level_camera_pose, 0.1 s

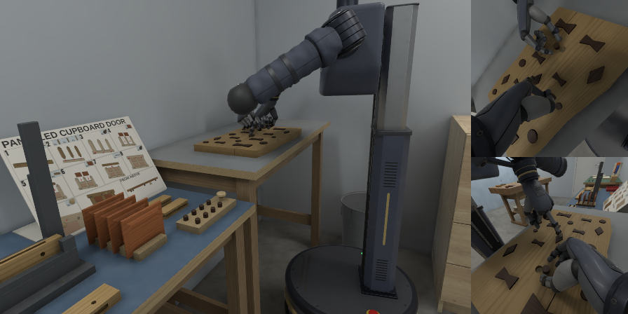R 96 246 1382, 61 76 -22, -32 -1 -95, 18, tips 15 24 124, 15 70 125, 7 43 74, -10 40 66, -21 40 59. L 140 237 1207, 24 94 -23, 69 -33 -65, 8, tips 34 -76 97, 20 -42 64, 4 -154 101, -10 -37 59, -22 -37 54. Base. Camera 1133, -1 27 96, 100 5 0
R524562596561576478468499405018t500500500i500500500m500500500r500500500l500500500 L535559552524594477569467435008t500500500i500500500m500500500r500500500l500500500 B500500500

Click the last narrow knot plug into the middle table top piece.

R524562596561576478468499405017t500501500i500499500m499500500l499500499 L535559552524594476569466436004t498498498i500501500m499503503l500500501
